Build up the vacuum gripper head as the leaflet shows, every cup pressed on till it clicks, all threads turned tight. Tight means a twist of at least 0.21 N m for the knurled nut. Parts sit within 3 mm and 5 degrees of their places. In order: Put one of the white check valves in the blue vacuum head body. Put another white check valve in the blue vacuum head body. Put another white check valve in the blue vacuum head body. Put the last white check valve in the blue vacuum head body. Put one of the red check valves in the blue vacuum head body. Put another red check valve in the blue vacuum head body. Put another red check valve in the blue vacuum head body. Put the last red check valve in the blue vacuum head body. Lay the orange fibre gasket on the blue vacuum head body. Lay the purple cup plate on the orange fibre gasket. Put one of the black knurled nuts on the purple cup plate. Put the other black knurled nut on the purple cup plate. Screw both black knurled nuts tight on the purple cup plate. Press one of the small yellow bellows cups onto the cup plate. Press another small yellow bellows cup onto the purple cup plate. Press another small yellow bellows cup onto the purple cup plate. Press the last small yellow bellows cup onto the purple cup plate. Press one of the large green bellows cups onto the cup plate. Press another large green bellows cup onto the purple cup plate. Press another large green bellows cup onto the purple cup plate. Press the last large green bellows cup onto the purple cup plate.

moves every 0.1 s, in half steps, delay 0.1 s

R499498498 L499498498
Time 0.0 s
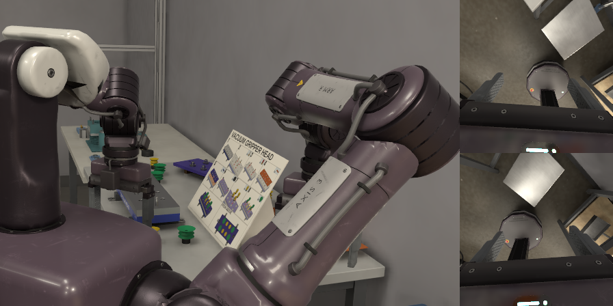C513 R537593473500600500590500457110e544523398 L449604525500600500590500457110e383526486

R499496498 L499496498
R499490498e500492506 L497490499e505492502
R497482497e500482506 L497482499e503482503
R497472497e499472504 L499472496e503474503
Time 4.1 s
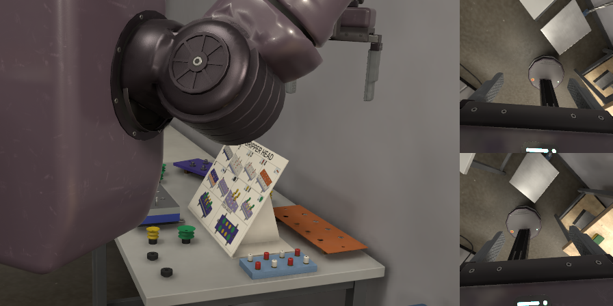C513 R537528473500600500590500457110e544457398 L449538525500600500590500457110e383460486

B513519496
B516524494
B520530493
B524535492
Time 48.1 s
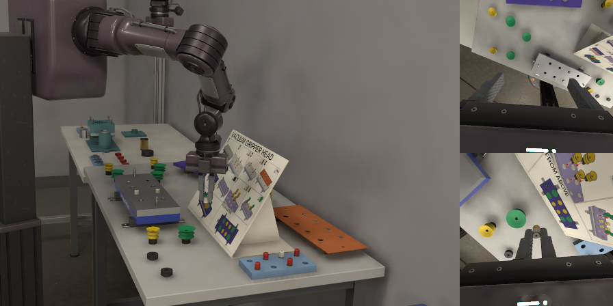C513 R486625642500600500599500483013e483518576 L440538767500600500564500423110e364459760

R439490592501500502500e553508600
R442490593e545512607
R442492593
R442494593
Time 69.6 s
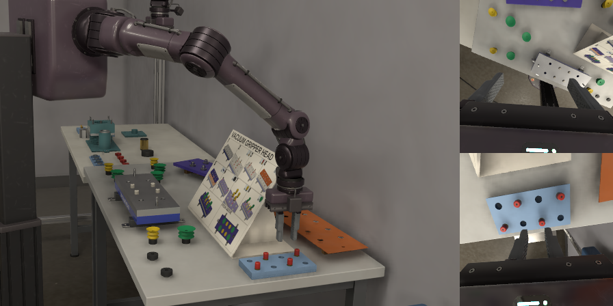C513 R542637599500600500595500530028e485520578 L440538767500600500564500423110e364460760

R506504498
R497498499499500498500
hold
hold
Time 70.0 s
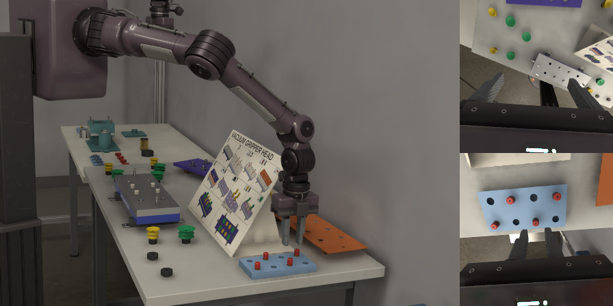C513 R544639599500600500594500535028e487521582 L440538767500600500564500423110e363460760

R496518501
R496546501
R494554502
R496546501
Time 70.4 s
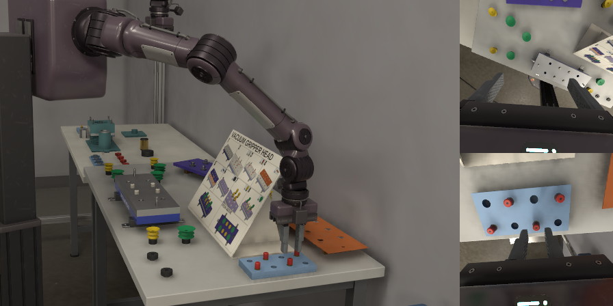C513 R544646599500600500594500535028e488524585 L440538767500600500564500423110e364460760

R496528499
hold
hold
R498496501500500500480
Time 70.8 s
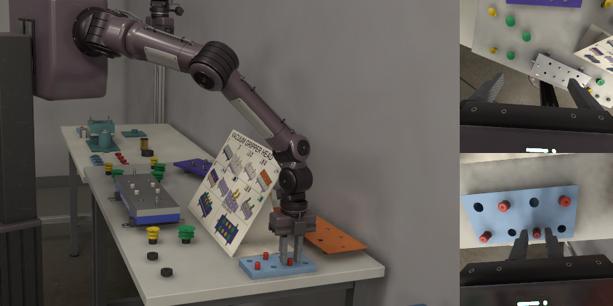C513 R544651599500600500594500535028e490528588 L440538767500600500564500423110e363460760

hold
hold
R496498499
hold
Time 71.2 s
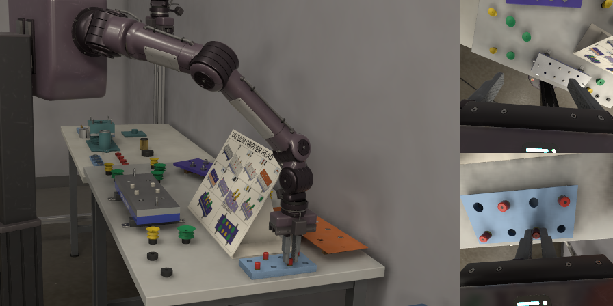C513 R544651600500600500594500535013e490528589 L440538767500600500564500423110e364460760

hold
hold
hold
R498484501
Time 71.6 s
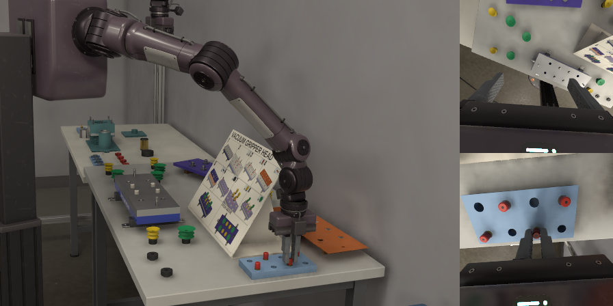C513 R544651599500600500594500535013e490528588 L440538767500600500564500423110e364460760

R498468501
R498456501
R491452499
R471448496500502500500
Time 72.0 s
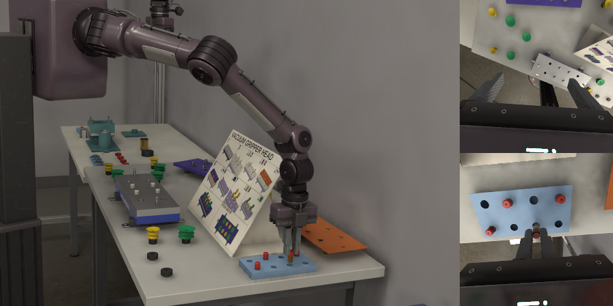C513 R544644599500600500594500535013e489525585 L440538767500600500564500423110e364460760

R447448494498504501500
R425454491500504500500
R410462498500504500500
R404470522
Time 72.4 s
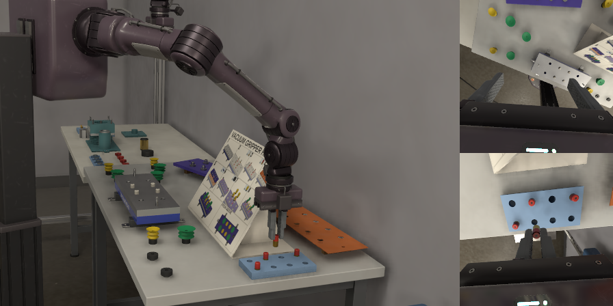C513 R531634598501600500595499532013e480518572 L440538767500600500564500423110e363460760

R405476549500502500500
R413482565
R419484576501500502500
R423488581
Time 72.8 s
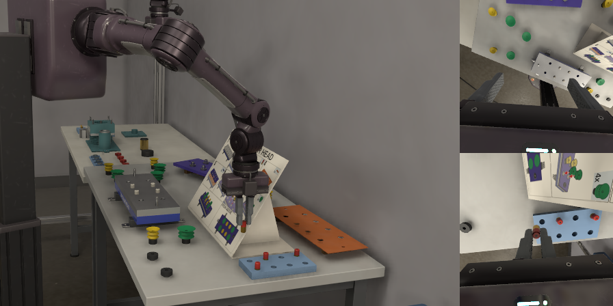C513 R511629609501600499595499531013e471516564 L439538767500600500564500423110e364460760

R425490582
R428490583
R428490585
R430490589500498500500e554510557
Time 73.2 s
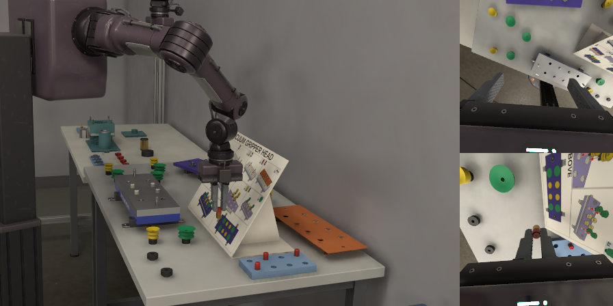C513 R495627627500600500595500531013e475517567 L440538767500600500564500423110e364460760

R433492592e562506571
R437492591500498500500
R434494589
R432494590
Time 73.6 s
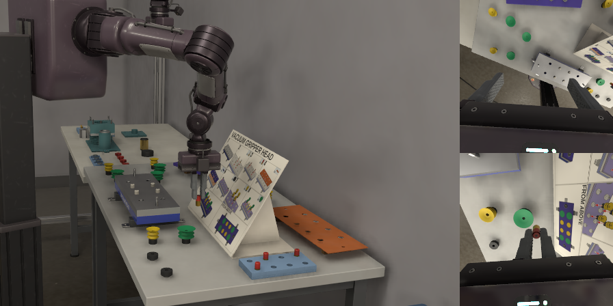C513 R481626647501600499595500533013e487519581 L440538767500600500564500423110e364460760

R432496588500498500500e547518613
R434500589e537518623
R435504591501498502500e524520627
R434510589
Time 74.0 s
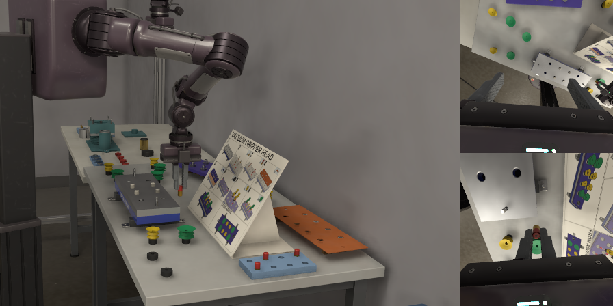C513 R466626668500600499594500534013e497523606 L440538767500600500564500423110e364459760

R439518584
R451528564
R466534542502498499500
R483522519
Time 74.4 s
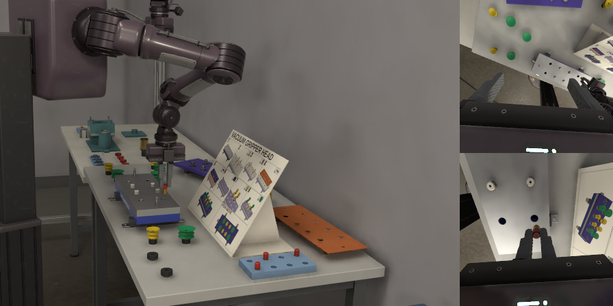C513 R454631684500600499594501534013e497530631 L439538767500600500564500423110e364460760

hold
R499500498
hold
hold
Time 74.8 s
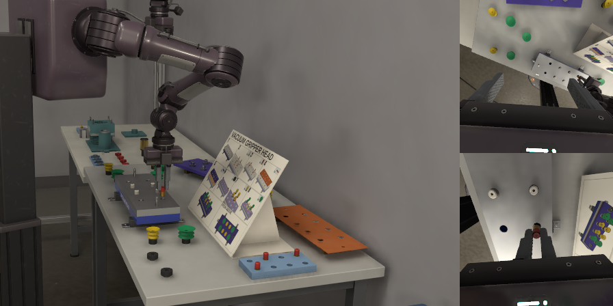C513 R453633686500600500594500535013e496532634 L439538767500600500564500423110e364460760

R499500498
R501502497
R501506497
R499508498
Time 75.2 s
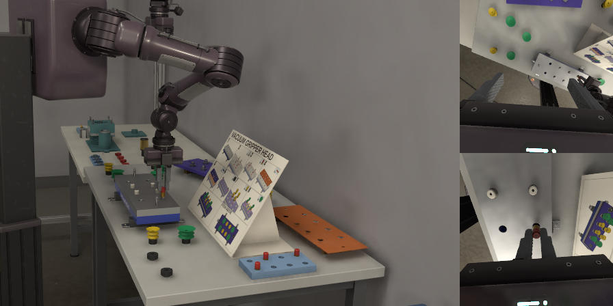C513 R453634686500600500594500535013e496533634 L439538767500600500564500423110e364460760

R499510498
R499510498
R497510499
R499510498
